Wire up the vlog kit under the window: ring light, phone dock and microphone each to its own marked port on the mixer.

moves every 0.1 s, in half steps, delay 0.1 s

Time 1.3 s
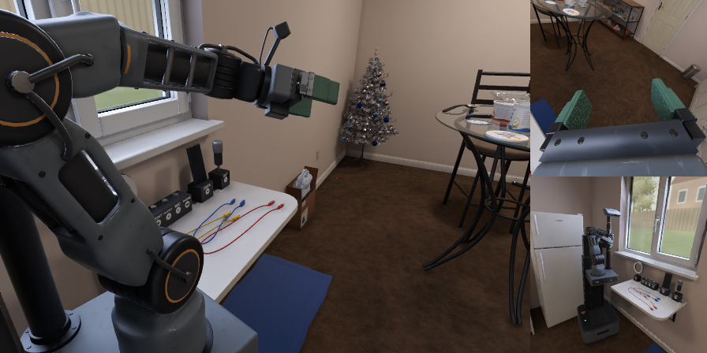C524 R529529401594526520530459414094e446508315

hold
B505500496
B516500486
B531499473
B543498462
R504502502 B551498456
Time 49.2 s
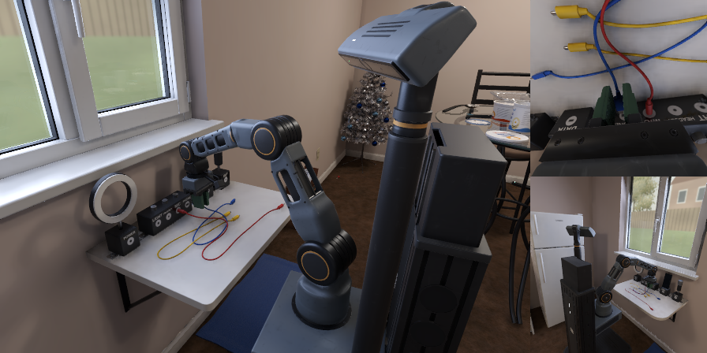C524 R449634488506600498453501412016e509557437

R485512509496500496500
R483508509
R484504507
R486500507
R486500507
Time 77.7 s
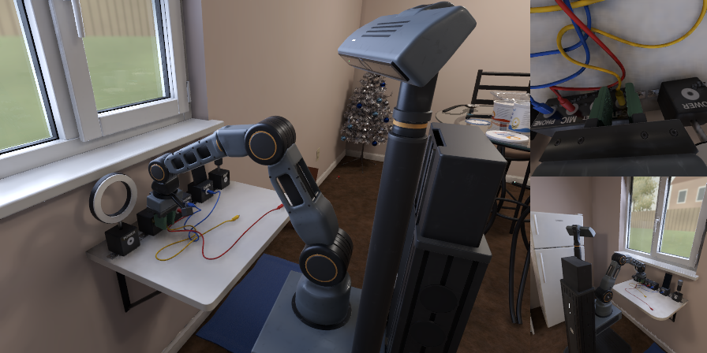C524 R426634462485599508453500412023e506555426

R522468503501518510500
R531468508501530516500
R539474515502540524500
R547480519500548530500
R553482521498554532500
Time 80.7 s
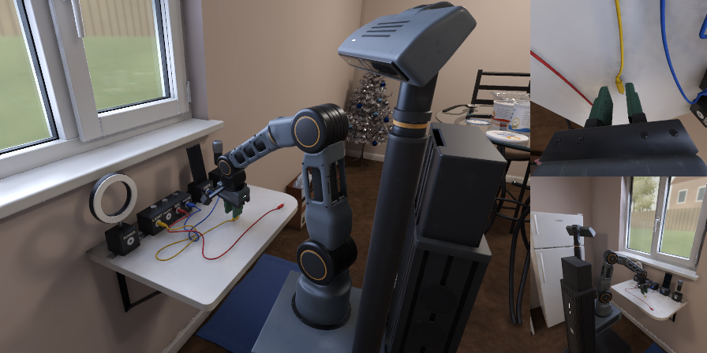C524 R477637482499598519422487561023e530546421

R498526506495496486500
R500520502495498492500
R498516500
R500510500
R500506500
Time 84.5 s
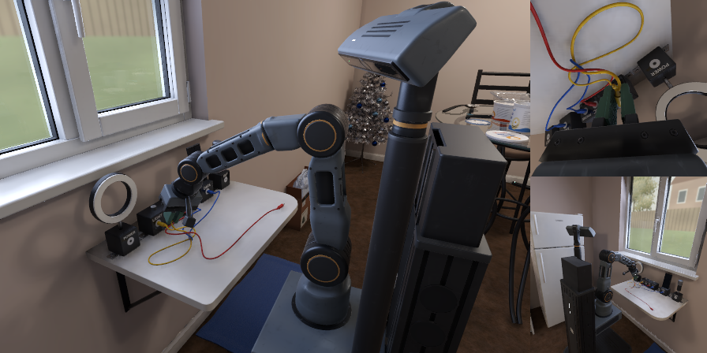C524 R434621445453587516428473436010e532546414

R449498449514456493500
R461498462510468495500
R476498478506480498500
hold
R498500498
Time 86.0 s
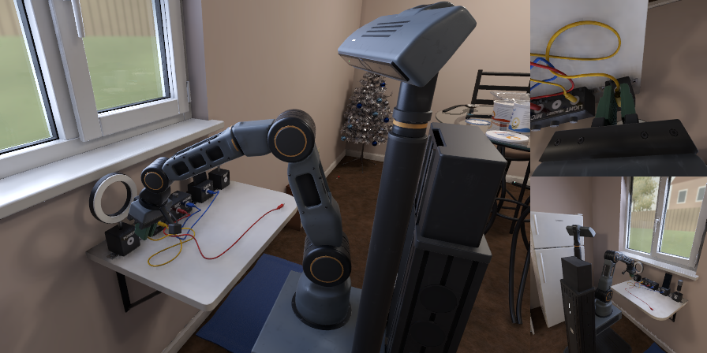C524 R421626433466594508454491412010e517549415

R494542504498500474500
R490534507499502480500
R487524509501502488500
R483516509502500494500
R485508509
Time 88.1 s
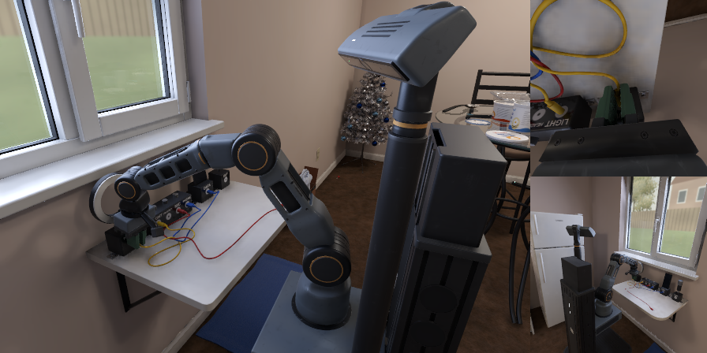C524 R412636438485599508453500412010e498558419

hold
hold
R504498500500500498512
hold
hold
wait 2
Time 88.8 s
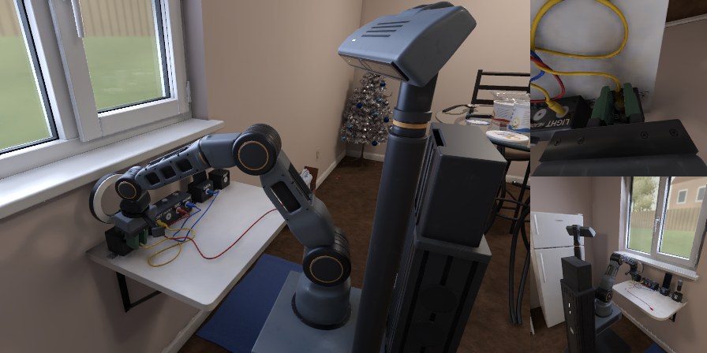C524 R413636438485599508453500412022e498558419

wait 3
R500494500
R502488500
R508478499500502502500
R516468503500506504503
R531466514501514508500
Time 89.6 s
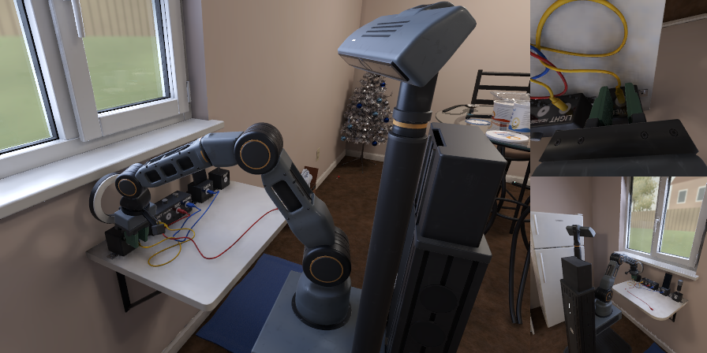C524 R413634438485599508453500412022e500557419

R546468525501520512500
R563472536499528516500
R575478547499536522500
R578482551498538524500
R580482551498538524500
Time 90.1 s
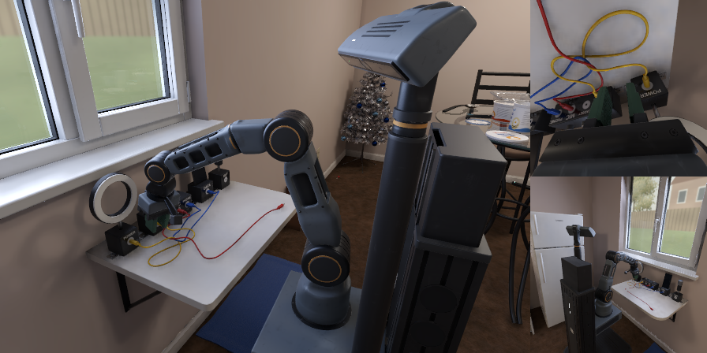C524 R428625446473595513434492425025e518549418

R582484553497540522500
R586488554495540520500
R584492553495538514500
R584494553497540508500
R586498554496540506500
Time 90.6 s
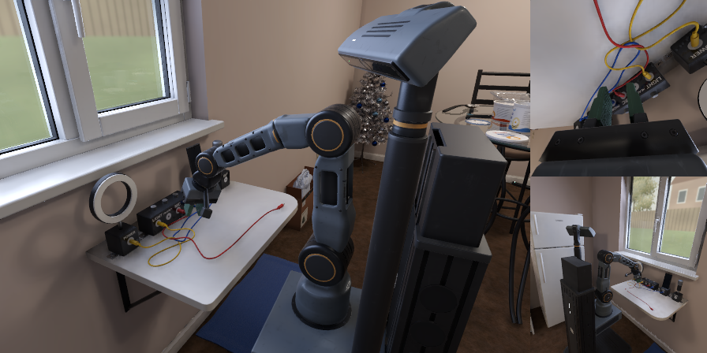C524 R451622460461589522415474455025e539545412

R588500554498540504500
R590500556498542504500
R588500554498540506500
R588502556496540504500
R586504554496540502500
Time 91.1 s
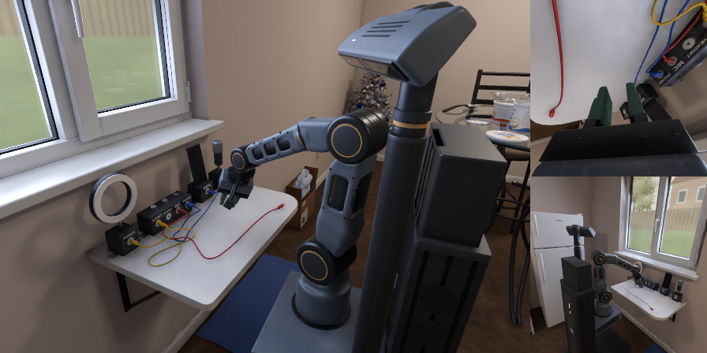C524 R476622475466588534406467491025e549546403

R588510552494540502500
R588514552492540501500
R588518552490540499500
R588520552490540497500
R579518547494536496500
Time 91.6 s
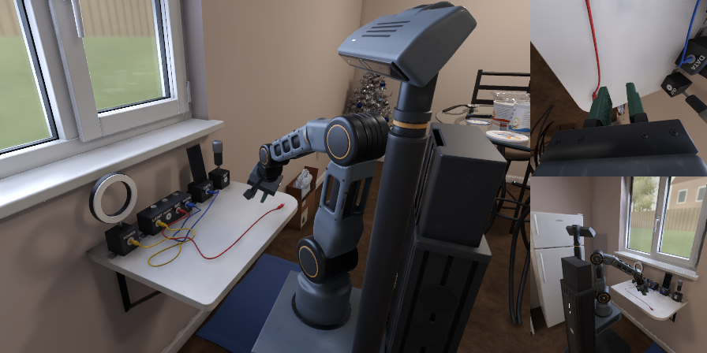C524 R500625489478589539411465530025e546546401

R567514540496532498500
R548510529496524498500
R529506518498514498500
R513502509
R504500504
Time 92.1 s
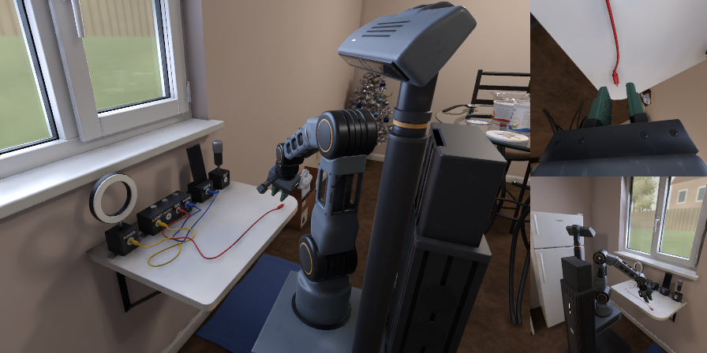C524 R516628498488591539422468553025e542545406

hold
hold
R498506502496502496500
R498512506491502493500
R497522512487502489500
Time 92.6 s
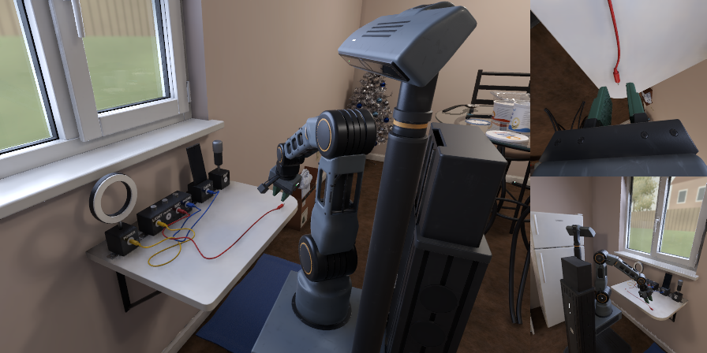C524 R517629499490592538422469554025e542545407

R497530514481502485500
R497538516477502481500
R497540516477504481500
R499538514481504483500
R499532510485502489500
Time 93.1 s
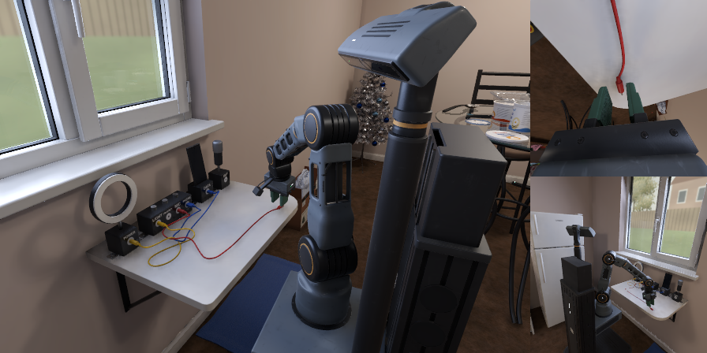C524 R516636502503597523420489559025e537546423

R498526504492500495500
R500520500
R500512500
R500506500
hold
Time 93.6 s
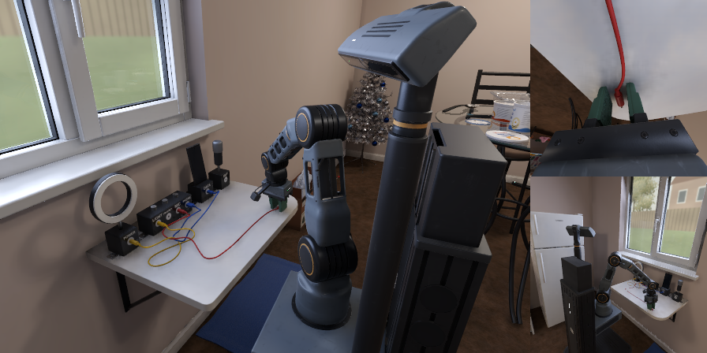C524 R516644504510599513420500560025e534548431

R500502500500500500474
hold
hold
hold
hold
hold
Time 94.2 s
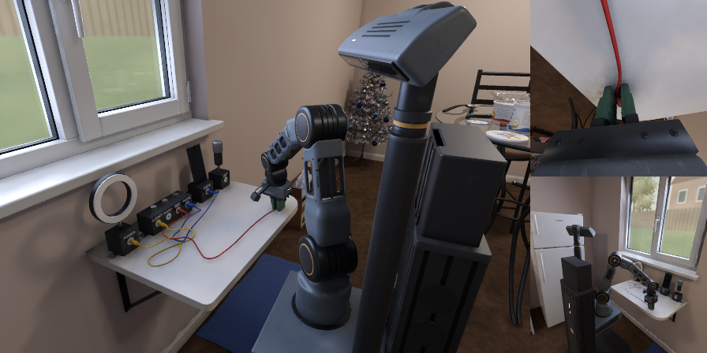C524 R516644504510599513420500560010e534548431

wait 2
R500496500
R500488500
R498476502502498500500
R494466506504494502500
R487458515508482503500
R478454524513472507500
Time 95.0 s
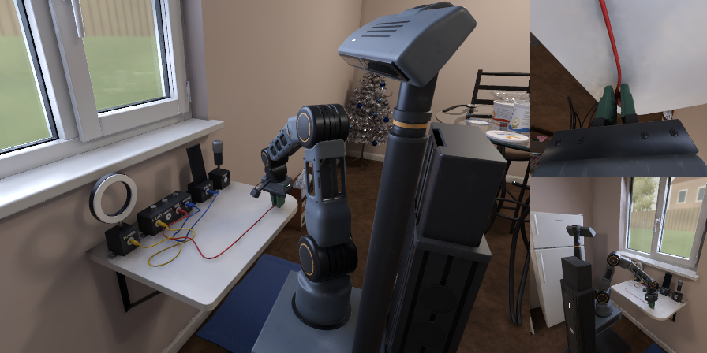C524 R516640504510598515420499559010e535547428

R468458530519460509500
R464460538527452510500
R461462543528450506500
R459466543528448502500
R457476543526446496500
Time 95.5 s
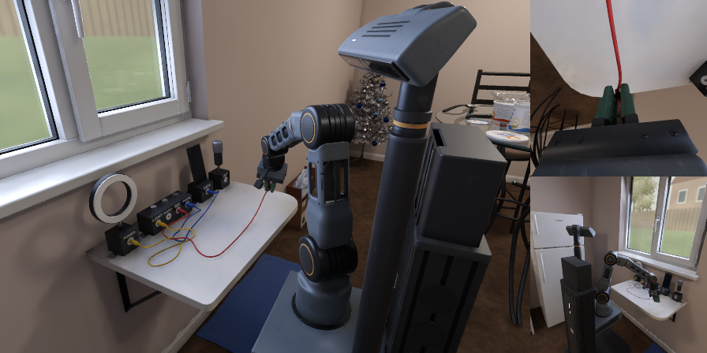C524 R507627514493593535404485522010e536546424

R459484543525448490500
R457492543521448485500
R455496545519446479500
R455498545519446477500
R457496545516446475500
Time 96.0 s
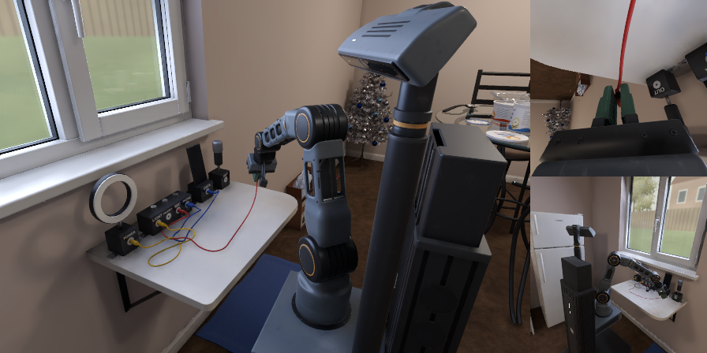C524 R495623526481586547405497468010e533548430

R457494545512446473500
R457492543510448471500
R460490537510454475500
R468490532509460479500
R478492524505470486500
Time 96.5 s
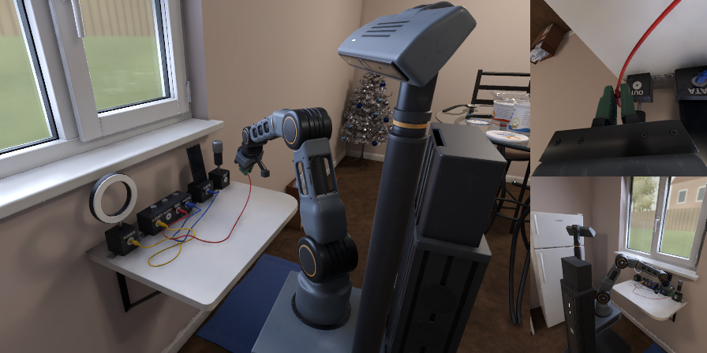C524 R483621538479585547435524428010e527553441

R485494515503482492500
R492498507502492496500
hold
hold
hold
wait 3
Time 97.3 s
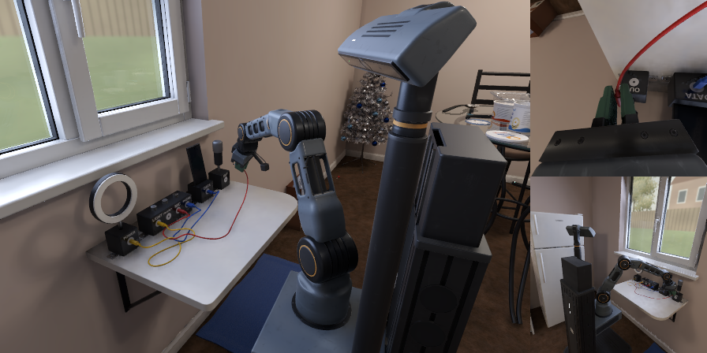C524 R479620542478586546449530420010e525555445

hold
R500504500496500498500
R500510500492498499500
R498520500484498497500
R498528498478498495500
R496536498472498494500
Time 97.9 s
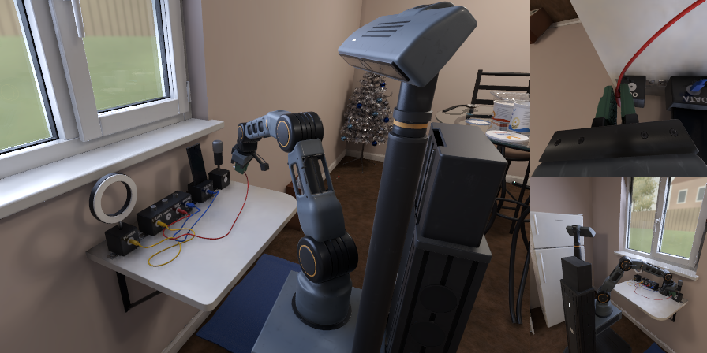C524 R479623541479590538450524416010e524556448

R496540496467498492500
R492540499470498494500
R490534501474498496500
R488528503482498497500
R484522507488500497500
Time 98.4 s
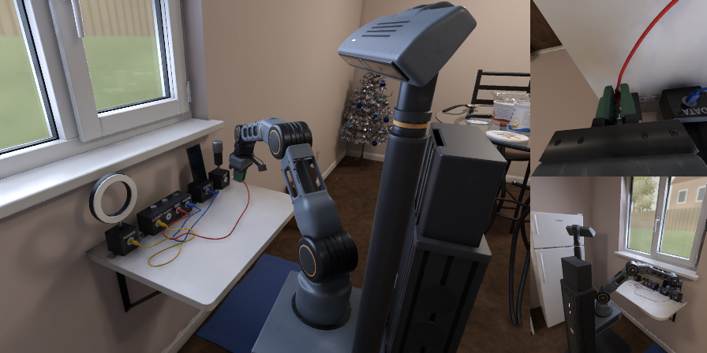C524 R477633541484598512453503412010e519565459

R482512507494500498500
R482508507
R484502507
R485500509
R487500509
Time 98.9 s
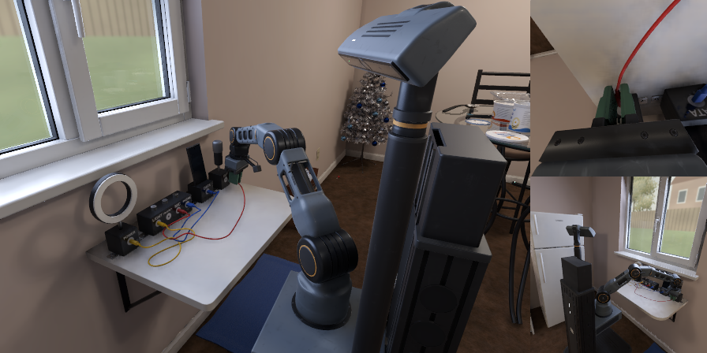C524 R473636543485599508453499412010e516572464

R488500507
R488500507
R486500507
R485500509
R486500507
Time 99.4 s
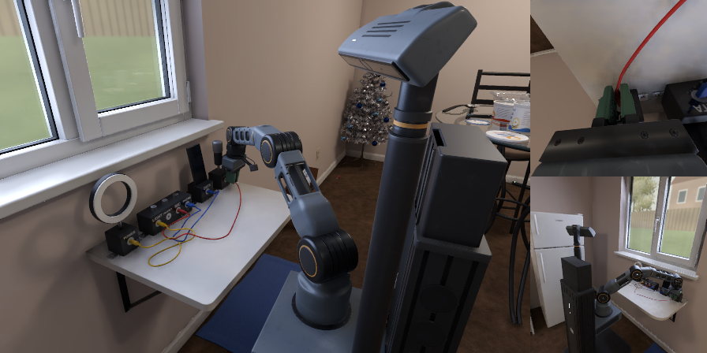C524 R470636545485599507453499412010e514575466

R487500509
R487500509
R490500507
hold
hold
R496500502
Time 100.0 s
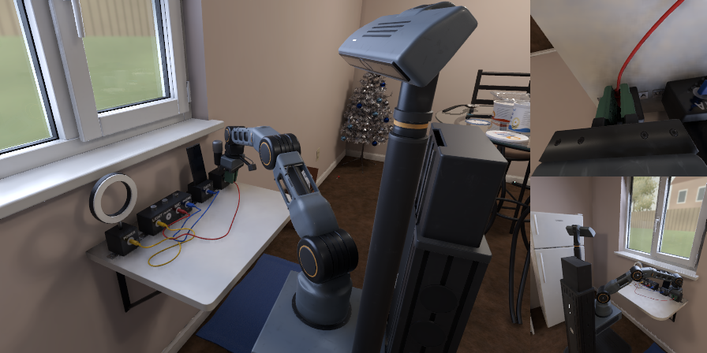C524 R468636545485599507453499412010e513576467

R500500502
R502500500
R504500500
hold
R504498498
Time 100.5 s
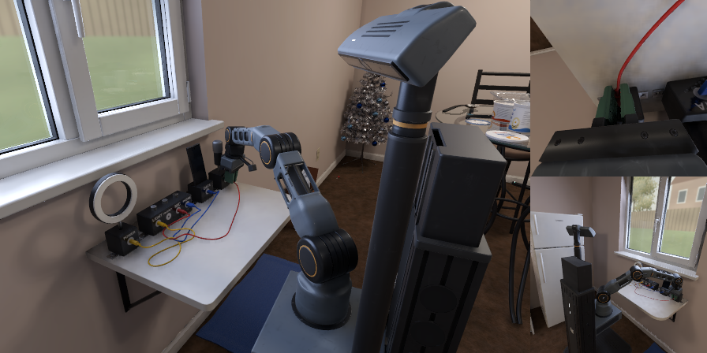C524 R468636545484598508453500412010e513576467

hold
hold
R504500500500500498513
hold
hold
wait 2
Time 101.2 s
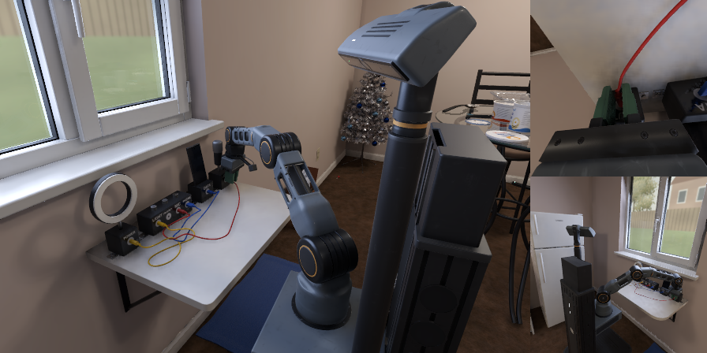C524 R469636545485599508453500412019e513575466

hold
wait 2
R500494498
R502486498
R506476494
R509468487502500502517
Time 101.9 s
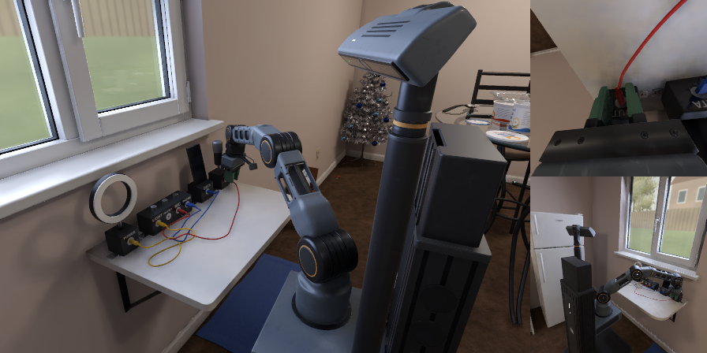C524 R469634545485599508453500412023e513575466

R516462473506500504500
R521460457510500503500
R526464438514502505500
R531466424518502505500
R533468418520500505500
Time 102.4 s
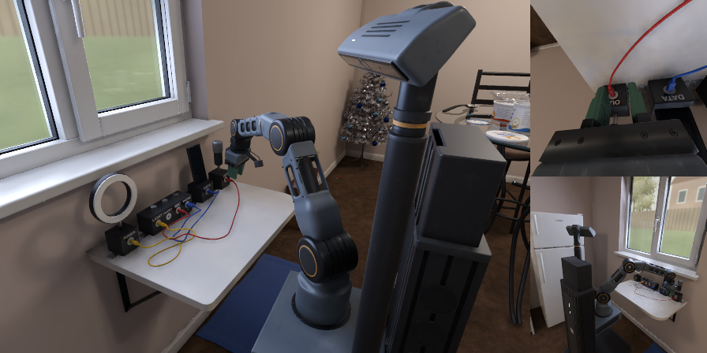C524 R475624533482597518452507413035e520561453

R532470416518500507500
R534470416518502507500
R532472416518502505500
R529474424516500505500
R526478436514500505500
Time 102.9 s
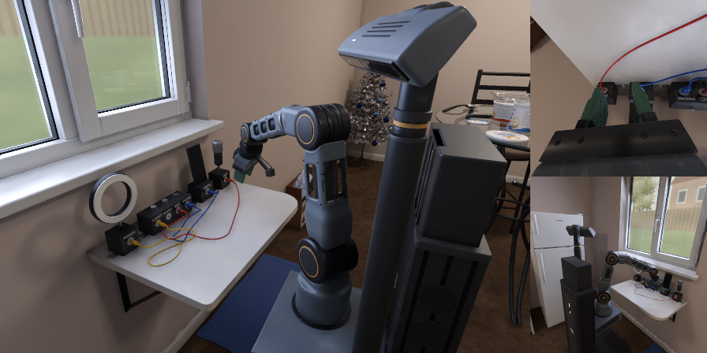C524 R484616510476590537450521416040e534547424

R519484455510502503500
R510490471506502502500
R505496488
hold
hold
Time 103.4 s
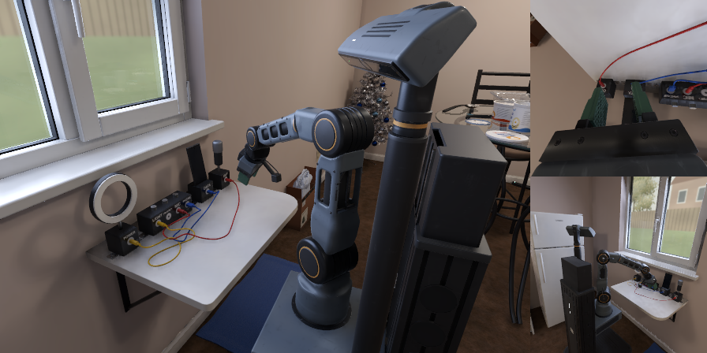C524 R488612501474586543449526418040e542545410

hold
hold
hold
hold
hold
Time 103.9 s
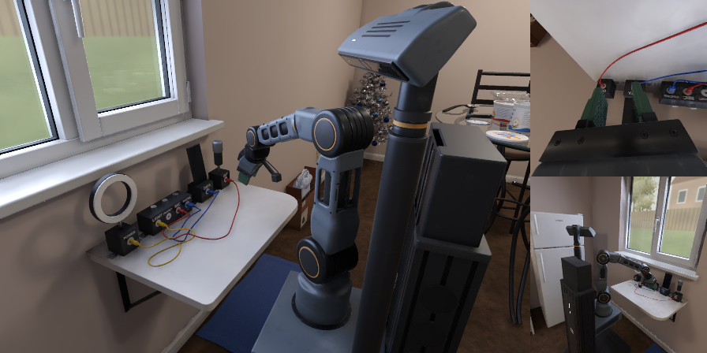C524 R488613501475587543449526418040e541545410

hold
hold
hold
hold
hold
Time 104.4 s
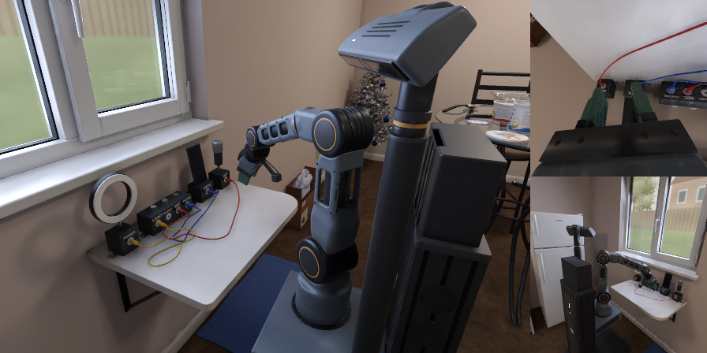C524 R488613501475587543449526418040e541545410

done
